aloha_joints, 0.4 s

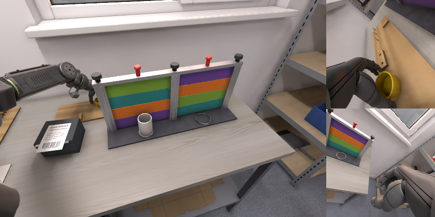R joints 145 67 -109 117 99 -81 41, 444 -257 324, 0 0 -100, 99 15 0, 21, tips 13 22 104, 20 56 105, 6 57 106, -8 34 55, -18 33 50. L joints 96 66 -115 61 129 -44 -65, 587 503 39, 13 16 -98, -78 63 0, 69, tips 13 2 105, 20 -80 105, 5 -80 105, -8 -34 56, -18 -33 50. Torso joints 571. Base. Head 20 41. Camera 132 29 499, 71 25 -66, 34 -94 0
[1.683, 1.160, -2.000, 1.071, 2.252, -0.763, -1.135, 0.86, 0.013, 0.002, 0.105, 0.020, -0.080, 0.105, 0.005, -0.080, 0.105, -0.008, -0.034, 0.056, -0.018, -0.033, 0.050, 2.530, 1.177, -1.911, 2.046, 1.719, -1.407, 0.715, 0.27, 0.013, 0.022, 0.104, 0.020, 0.056, 0.105, 0.006, 0.057, 0.106, -0.008, 0.034, 0.055, -0.018, 0.033, 0.050, 0.571, 0.000, 0.000, 0.000, 0.343, 0.722]

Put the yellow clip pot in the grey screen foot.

[1.668, 1.157, -1.995, 1.067, 2.258, -0.754, -1.142, 0.76, 0.013, -0.002, 0.105, 0.020, -0.074, 0.105, 0.005, -0.075, 0.105, -0.008, -0.034, 0.056, -0.018, -0.033, 0.049, 2.530, 1.177, -1.911, 2.046, 1.719, -1.407, 0.716, 0.27, 0.013, 0.022, 0.104, 0.020, 0.056, 0.105, 0.006, 0.057, 0.106, -0.008, 0.034, 0.055, -0.018, 0.033, 0.050, 0.571, 0.000, 0.000, 0.000, 0.342, 0.722]
